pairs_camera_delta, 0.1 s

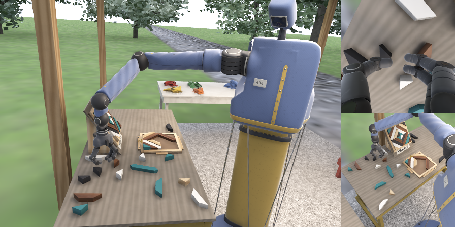R -376 274 1362, -5 93 35, 70 -22 68, 26, tips 0 -25 159, 15 23 161, -15 23 160. Base. Camera 1659, 6 -93 -35

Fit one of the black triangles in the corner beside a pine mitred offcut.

position x=-21 y=+8 z=-22 rotation rx=+0.1 ry=+0.2 rz=+1.2 grip=+1 thumb thumb_x=+0 thumb_y=+0 thumb_z=+0 index index_x=+0 index_y=+0 index_z=+0 middle middle_x=+0 middle_y=+0 middle_z=+0 | base forward=+0 left=+0 turn_left=+0.0
